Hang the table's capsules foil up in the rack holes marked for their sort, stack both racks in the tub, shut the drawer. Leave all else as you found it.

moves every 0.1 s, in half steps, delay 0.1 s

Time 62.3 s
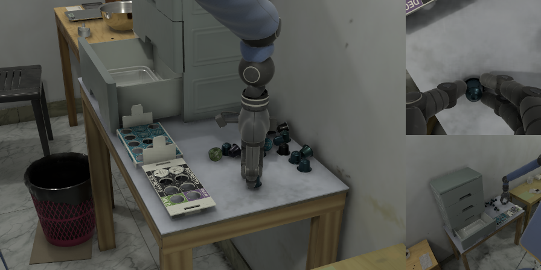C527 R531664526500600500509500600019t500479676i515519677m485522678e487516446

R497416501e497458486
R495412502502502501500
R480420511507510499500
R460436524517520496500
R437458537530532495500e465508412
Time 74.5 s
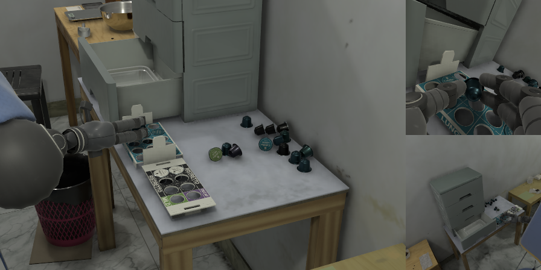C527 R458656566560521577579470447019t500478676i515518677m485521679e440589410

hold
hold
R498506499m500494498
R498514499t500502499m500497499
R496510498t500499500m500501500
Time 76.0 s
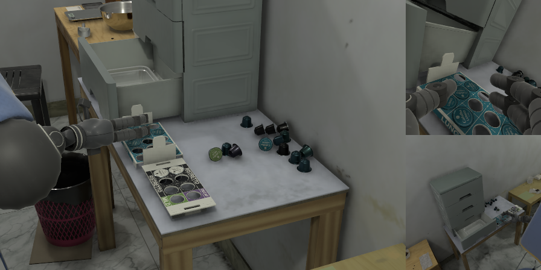C527 R458649565560521577579470447050t500463677i515535678m485535678e441584407

R504428502487496490500e514456478
R513450501468490478500e521448481
R524474499449482466500e528438484
R530492501437474459500e534432486
R532500500430468456500e536426491
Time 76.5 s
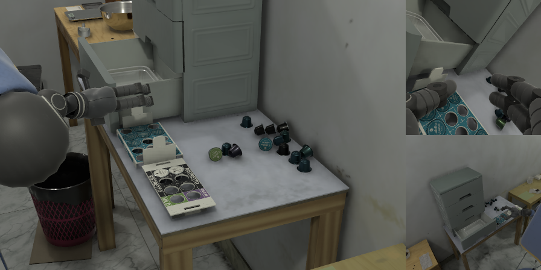C527 R462636565558533575574441468050t500463677i515535678m485536678e448571403

R533504499428464455500e538420492
R532504496430460456500e538420496
R532504496434456462500e539416499
R532504496437454465500e541416506
R531504493439452468500
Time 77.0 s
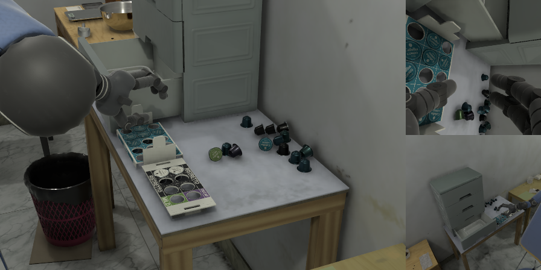C527 R471638564550557565540418540050t500463677i515535678m485536678e459551405

R530504495441450471500
R533504494442446472500
R536502496442440474500e551430549
R536502496441436475500e556428564
R539502495440432477500e554432568
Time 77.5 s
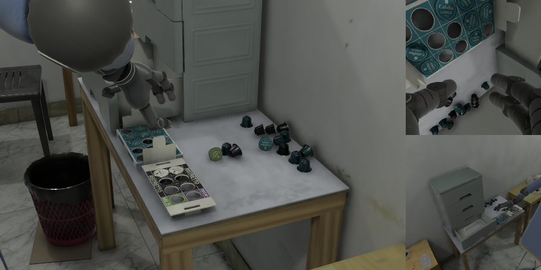C527 R481641562539576552483450585050t500463677i515535678m485536678e471534415

R539502495443428481500e549436570
R539502495446426484500e544444572
R539502495449424487500e542444571
R540502497452422491500e538450574
R542502498455420494500e535454577
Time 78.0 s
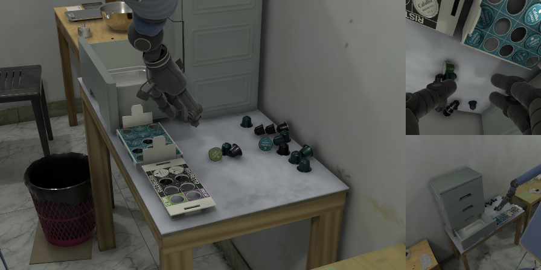C527 R493642559524591532421499562050t500463677i515535678m485536678e482519433

R541502500458418498500e535452584
R540502502461416501500
R540500502464414504500
R538504503468418509500e523468592
R533508503476428510500e518472592
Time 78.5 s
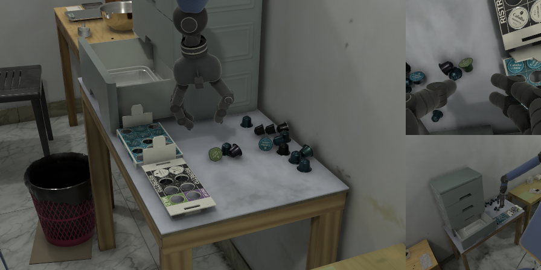C527 R505644557507599510402509483050t500463677i515535678m485536678e489507456

R524518504484448508500e513488573
R511532505490472504500e509514551
R502550501495488502500e507532529
R500552500
R497544501
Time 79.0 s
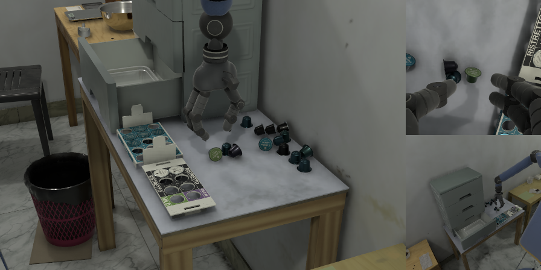C527 R510653557499600500413499450050t500463677i515535678m485536678e492509468

R495532502
R495514502
hold
hold
hold
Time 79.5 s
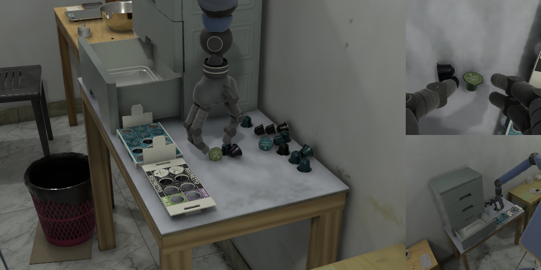C527 R510659557500600500413500450050t500463677i515535678m485536678e492513469

hold
R499516502t500508500i500492500m500492500
R501534503t500512500i500489500m500488500
R501536503t500512500i500489500m500488500
R497526501t500510500i500489500m500489500
R497512501t500503499i500498499m500498499
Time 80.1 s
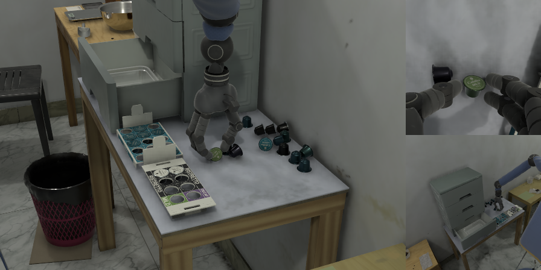C527 R510666558499600500413499450028t500475677i515525678m485524678e492518471

Rt500503500i500498500m500497500
hold
Rt500504499i500497500m500496499
Rt500503499i500498500m500497499
Ri500498500m500497499
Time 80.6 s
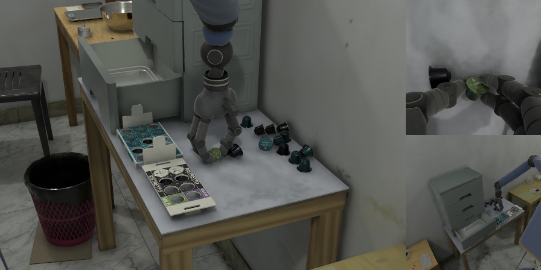C527 R510667558500600500413500450021t500479676i515521678m485522678e492518472

R497494501
R497480501
R498464499
R495450496500504500500e500470489
R492446488498512504500
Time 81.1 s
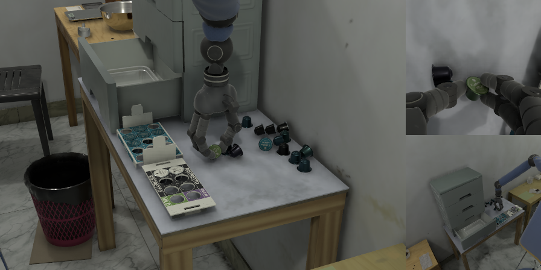C527 R510663557500600500413500451020t500479676i515520678m485522678e492514469

R486460462495530511500
R476482434492550518500m500496499
R467494413487566525500t500503499i500499499
R461498400481576529500t500504499e488522441
R460498397475580529500i500498500m500495499
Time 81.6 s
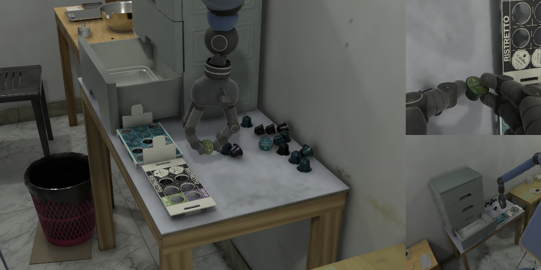C527 R504656541484599497402483493019t500479676i515519677m485522678e489514454

R459496396470580526500i500499500
R460496397463578526500
R460498397461576525500t500504499i500499500e492506473
R464498405458570524500e496498490
R470496416459560520500e502498501
